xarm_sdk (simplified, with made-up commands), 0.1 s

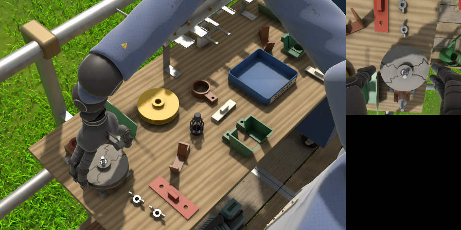R 586 212 82, 0 0 -100, -7 100 0, 139, tips 0 -82 177, 15 81 178, -15 80 178. Camera 2 493 1066, 46 -41 -79, -67 -75 0
arm.set_servo_cartesian([586.1, 211.8, 82.1, 179.8, 0.2, -175.8])
arm.set_gripper_position(778)
arm.move_thumb(0.0, -81.5, 176.6)
arm.move_index(15.2, 80.5, 178.3)
arm.move_middle(-15.2, 80.3, 178.4)

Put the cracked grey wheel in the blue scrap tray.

arm.set_servo_cartesian([585.9, 212.1, 67.6, 179.7, 0.4, -175.9])
arm.set_gripper_position(777)
arm.move_thumb(0.0, -81.4, 176.7)
arm.move_index(15.2, 80.4, 178.4)
arm.move_middle(-15.2, 80.2, 178.4)
